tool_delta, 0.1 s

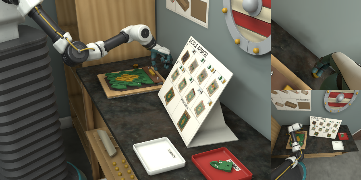R 96 680 1622, 2 100 1, 91 -2 41, 39, tips 15 20 124, 23 74 126, 6 74 125, -10 40 66, -21 39 60. Base. Camera 748, -2 44 90, 100 4 0

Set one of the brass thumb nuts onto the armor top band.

R481538513501500483500t500500500i500500500m500500500r500500500l500500500 B500500500
